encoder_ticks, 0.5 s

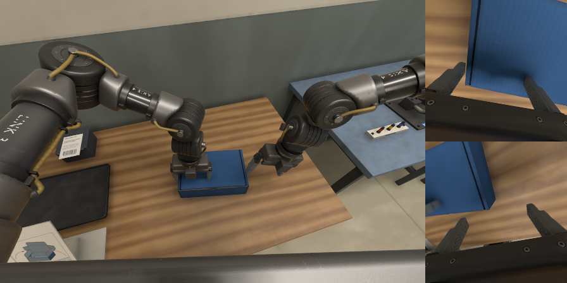R joints 102 35 -125 129 -48 -8 -6, 398 -184 154, -1 25 -97, 3 -97 -25, 103. L joints 90 4 -116 108 -67 -7 14, 412 61 95, -1 4 -100, 3 -100 -4, 104. Torso joints 788. Base. Head -2 53. Camera 123 -5 695, 60 -1 -80, -3 -100 0
3207,2450,629,3511,1507,1962,1981,103,3076,2096,726,3276,1290,1973,2208,104,788,0,0,2048,2030,2656

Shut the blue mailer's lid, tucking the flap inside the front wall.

3223,2503,631,3402,1502,2063,1857,103,3068,2060,712,3240,1268,1984,2217,104,788,0,0,2048,2030,2656
